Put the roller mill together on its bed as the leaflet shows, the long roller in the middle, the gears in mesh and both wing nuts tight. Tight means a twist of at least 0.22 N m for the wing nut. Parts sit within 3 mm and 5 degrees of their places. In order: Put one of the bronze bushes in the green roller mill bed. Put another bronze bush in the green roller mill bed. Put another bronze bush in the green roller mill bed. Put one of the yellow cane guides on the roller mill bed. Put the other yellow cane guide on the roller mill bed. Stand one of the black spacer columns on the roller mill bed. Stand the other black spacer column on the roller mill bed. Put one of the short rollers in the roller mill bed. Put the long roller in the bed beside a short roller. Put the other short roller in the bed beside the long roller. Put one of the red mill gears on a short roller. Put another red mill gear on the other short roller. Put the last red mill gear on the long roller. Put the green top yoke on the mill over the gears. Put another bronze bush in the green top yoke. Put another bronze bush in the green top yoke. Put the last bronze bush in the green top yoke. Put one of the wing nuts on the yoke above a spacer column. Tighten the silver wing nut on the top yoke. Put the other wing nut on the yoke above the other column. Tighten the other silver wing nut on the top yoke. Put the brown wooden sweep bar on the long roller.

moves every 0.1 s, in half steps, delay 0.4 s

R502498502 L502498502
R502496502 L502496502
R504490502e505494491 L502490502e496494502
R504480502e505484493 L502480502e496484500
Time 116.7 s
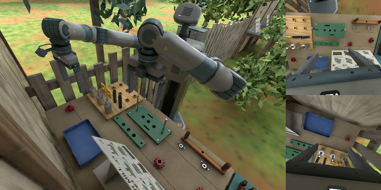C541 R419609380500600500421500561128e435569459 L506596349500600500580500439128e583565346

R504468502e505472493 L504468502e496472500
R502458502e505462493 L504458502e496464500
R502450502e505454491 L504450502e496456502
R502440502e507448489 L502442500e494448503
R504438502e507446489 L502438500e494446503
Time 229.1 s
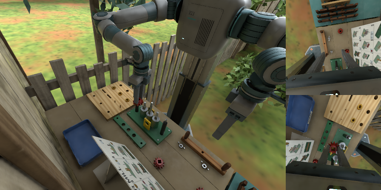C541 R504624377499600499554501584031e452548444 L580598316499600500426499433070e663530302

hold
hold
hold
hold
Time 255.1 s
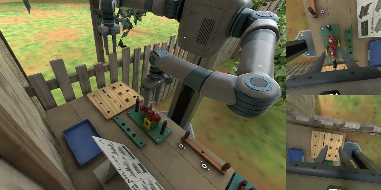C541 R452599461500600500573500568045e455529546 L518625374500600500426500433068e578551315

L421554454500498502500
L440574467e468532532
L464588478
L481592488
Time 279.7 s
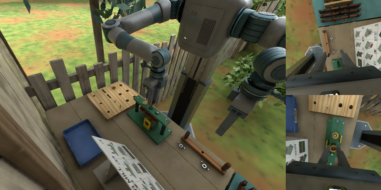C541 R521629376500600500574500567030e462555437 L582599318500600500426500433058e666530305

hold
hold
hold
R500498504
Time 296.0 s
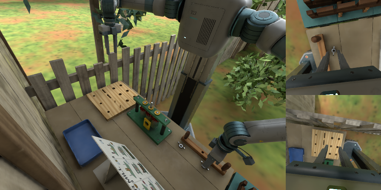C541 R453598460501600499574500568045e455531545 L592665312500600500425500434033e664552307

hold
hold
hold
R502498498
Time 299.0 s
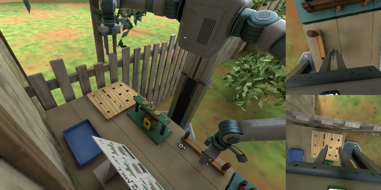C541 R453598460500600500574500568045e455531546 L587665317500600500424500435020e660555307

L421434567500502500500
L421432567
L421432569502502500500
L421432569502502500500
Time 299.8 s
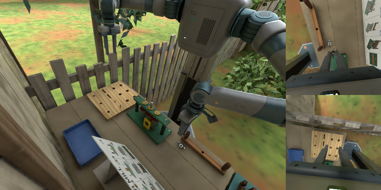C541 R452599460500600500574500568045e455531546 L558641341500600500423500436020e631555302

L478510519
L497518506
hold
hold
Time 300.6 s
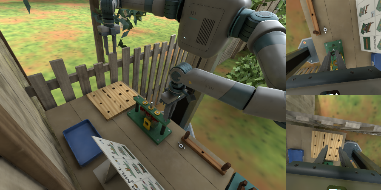C541 R452599460500600500574500568045e455531546 L541632355500600500422500437020e608554304

L504500498
hold
hold
L502498498
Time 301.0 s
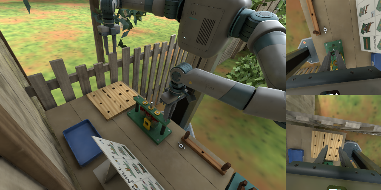C541 R452599460500600500574500568045e455531546 L541632355500600500422500437020e608554304

hold
hold
hold
L502500500
L502506500
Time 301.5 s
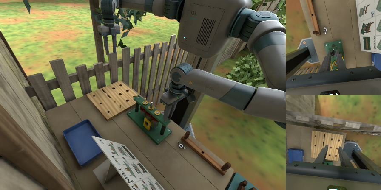C541 R452599460500600500574500568045e455531546 L541632355500600500422500437020e608554304

L502510502
L502512502
L502512500
L504512500
L504512500
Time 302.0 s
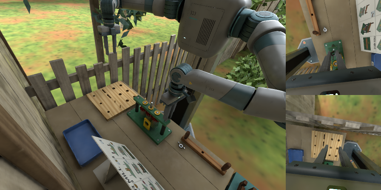C541 R452599460500600500574500568045e455531546 L541632355500600500422500437020e608554304

L504512500
L502512500
L502510500
hold
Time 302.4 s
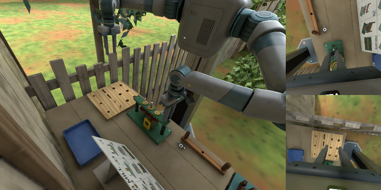C541 R452599460500600500574500568045e455531546 L541635355500600500422500437020e608556305

hold
L502504500500544500500
L502504500500590500500
L502504500500622500500
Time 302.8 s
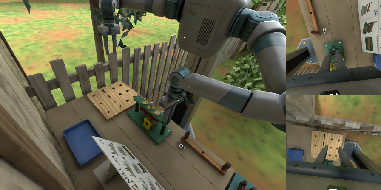C541 R452599460500600500574500568045e455531546 L541637355500600500422500437020e608557305

L502504500500624500530e486472496
L502504500500586500500
L502504500500544500500
hold
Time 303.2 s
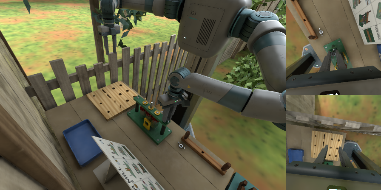C541 R452599460500600500574500568045e455531546 L541637355500600500403500476020e607554305

L507496505500500502514
L529492528500484502500
L552488551500470500500
L565488550500460500500
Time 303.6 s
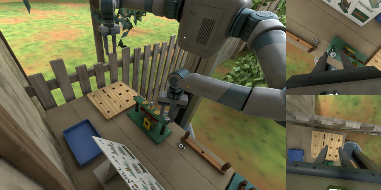C541 R452599460500600500574500568045e455531546 L540638355500600500401500514050e606552304

L565492532500456500500
L557498495500456500500
L548500467502456498500
L526500447500456498500e556488489
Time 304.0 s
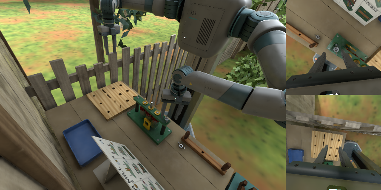C541 R452599460500600500574500568045e455531546 L547636362500600500400500500064e608554304

L505500442500454500500e537486492
L473500455500454500500
L450500478500456500500
L434500512500456500500
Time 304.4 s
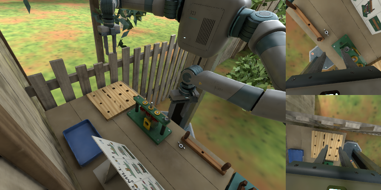C541 R452599461500600500574500568045e455531546 L556636358500600500404500472064e618555303

L433500542498456500500
L444498568500456500500
L464498578500458502500
L495498572500456502500
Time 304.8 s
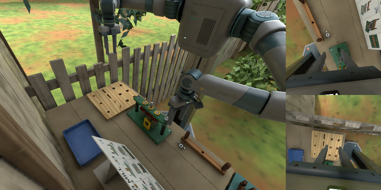C541 R452599460500600500574500568045e455531546 L549636353500600500416500446064e615555303

L526500555500456502500
L549500526500456500500
L562500501500458500500
L556500472500460500500
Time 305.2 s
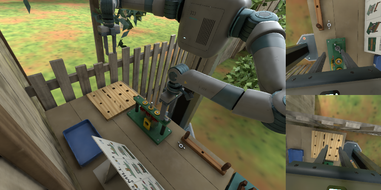C541 R452599460500600500574500568045e455531546 L541636364500600500431500427064e604559307

L542500453500464500500
L513500443500476500500
L482500446
L454500464
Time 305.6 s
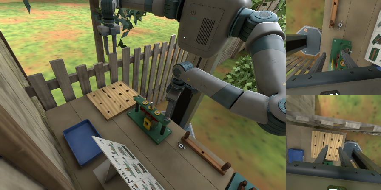C541 R452599461500600500574500568045e455531546 L548636368500600500454500411064e606564308

L435498484e449492506
L432498514500500500500e430498514
L439498537
L465498554
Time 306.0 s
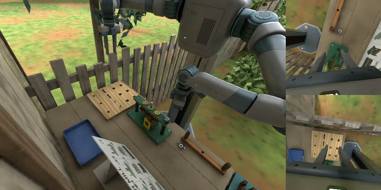C541 R452599460500600500574500568045e455531546 L548637359500600500466500406064e614562306

L497498560
L532498552
L557498533
L572500505
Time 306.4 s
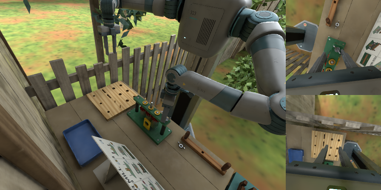C541 R452599460500600500574500568045e455531546 L538637362501600500466500406064e604562308

L573500478
L558502457
L533500443
L497500443
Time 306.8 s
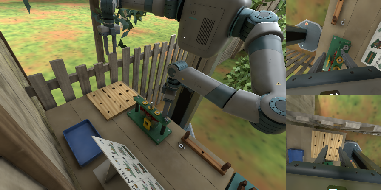C541 R452599460500600500574500568045e455531546 L543636370500600500466500406064e601565310

L465500454
L440500477
L429498502
L438498531e425504517
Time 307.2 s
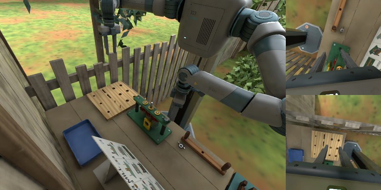C541 R452599460500600500574500568045e455531546 L551637361500600501465500406064e615563306

L454498549
L487498559
L517498556
L548498540
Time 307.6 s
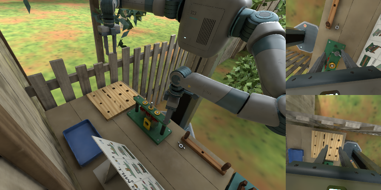C541 R452599460500600500574500568045e455531546 L540637360500600501466501406064e606563307

L568500518
L574500487
L569500464
L543500447
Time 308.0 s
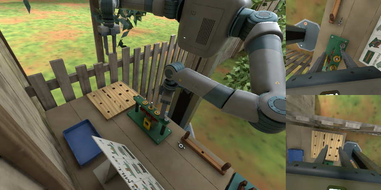C541 R452599460500600500574500568045e455531546 L539637368500600500466500406065e600564310

L513500441
L476500451
L450500466
L432500492
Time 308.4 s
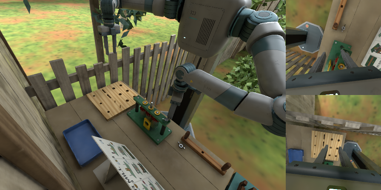C541 R452599460500600500574500568045e455531546 L551637365500600500466500406064e613564306

L431498518
L451498542e429506518
L474498553
L493498541
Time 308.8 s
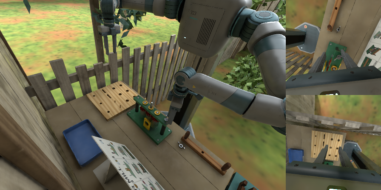C541 R452599460500600500574500568045e455531546 L544637358500600501466501406064e611562306

hold
hold
hold
hold
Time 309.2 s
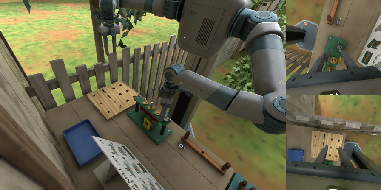C541 R452599460500600500574500568045e455531546 L537637366500600500466500406064e600563309

L499500474500500500487
L498502447500500500480
L516502437
L535502446
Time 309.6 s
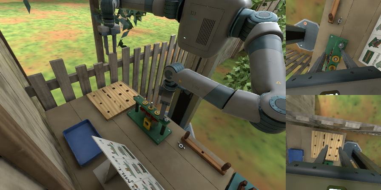C541 R452599460500600500574500568045e455531546 L537637366500600500466500406064e600564309

L534502466
hold
hold
L500498500500500500460
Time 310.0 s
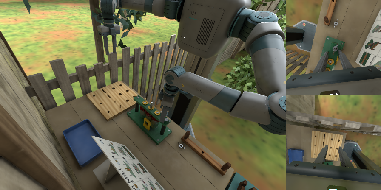C541 R452599460500600500574500568045e455531546 L539638357500600500466500406044e607562307

L500498500500500500460
L502498500500500500460
L504498500500500500490
L504498500500504500490
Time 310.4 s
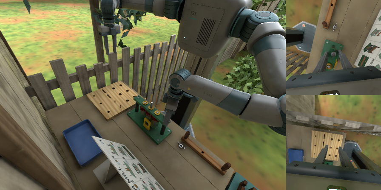C541 R452599460500600500574500568045e455531546 L541638355500600500466500406044e610561306

L504498500500532500490
L504498500500566500500
L504498500500588500500
L502498500500594500500
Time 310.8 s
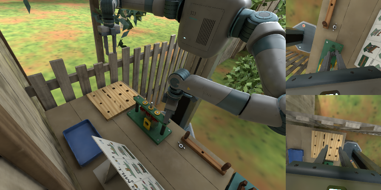C541 R452599460500600500574500568045e455531546 L541638355500600500465500406020e609561306

L502498500500596500500e489472495
L502498500500592502500
L502498500500564502500
hold
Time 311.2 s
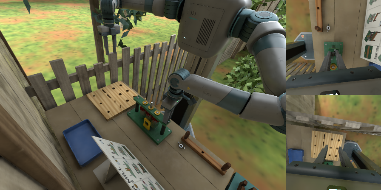C541 R452599460500600500574500568045e455531546 L541638355500600500427500432020e609558305

hold
hold
L504498500500504500500
hold
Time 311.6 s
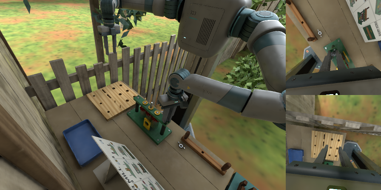C541 R452599460500600500574500568045e455531546 L541638355500600500406500467020e608555305

L504498500500504500517
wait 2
L502500500
L502496500500500500500
L502472500
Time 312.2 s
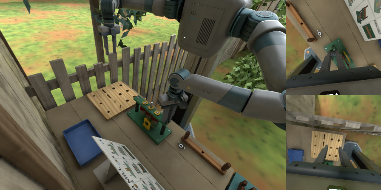C541 R452599460500600500574500568045e455531546 L541638355500600500405500468037e608555305

L503448494500498500496
L506444468500490500500
L513464441500480500500
L533506427500468500500
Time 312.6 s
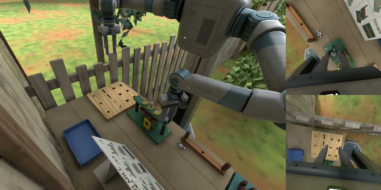C541 R452599460500600500574500568045e455531546 L541638355500600500405500469037e607555305

L556546432500460500500
L578570451500456500500
L590576470500456500500
L592578485500456500500e590530505
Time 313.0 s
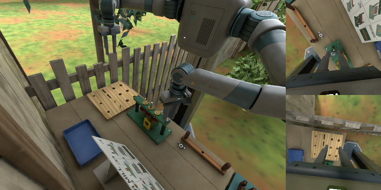C541 R452599461500600500574500568045e455531546 L542630349500600500408500461033e614550302

L588582490500460500500e577530509
L569588494500470500500
L551592496500482500500
L529582497
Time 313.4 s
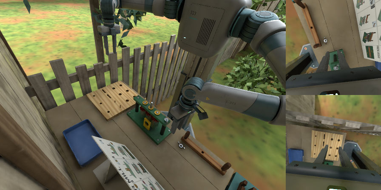C541 R452599460500600500574500568045e455531546 L555642340500600500421500438033e631556302

L514564500
L506536501
hold
hold
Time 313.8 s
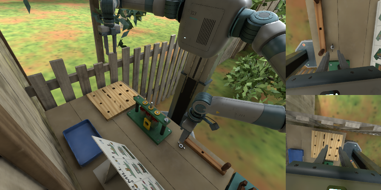C541 R452599460500600500574500568045e455531546 L567658339500600501433501425033e639562305

hold
hold
L500524500
L498548498500498500500
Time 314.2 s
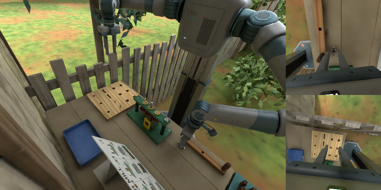C541 R452599460500600500574500568045e455531546 L568665339500600500434500425033e639565306

L500556500
L500544500
L502526500
hold
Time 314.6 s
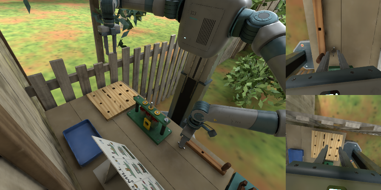C541 R452599460500600500574500568045e455531546 L568667339500600500434500425033e639565306

hold
L502498500498500502467
hold
L502498500500500500500
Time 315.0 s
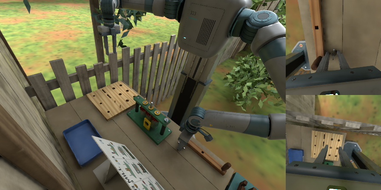C541 R452599460500600500574500568045e455531546 L568675338500600501434501425033e637570307

hold
L500494500
L502474502
L502446502e503470488
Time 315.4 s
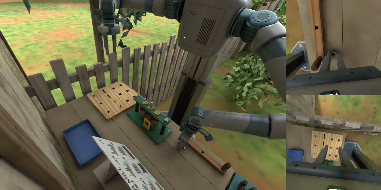C541 R452599460500600500574500568045e455531546 L568675338500600500434500425020e638570308

L502412504e506454483
L497392510e504450482
L490388531500498500500e490456485
L482394552500496500500
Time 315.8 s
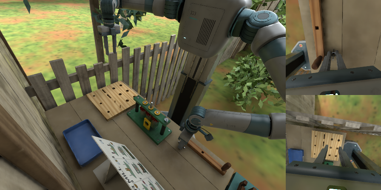C541 R452599460500600500574500568045e455531546 L568671338500600500434500425020e638568307

L473416577500492498500
L464438596500488498500
L457458608500486498500
L453466611500484500500
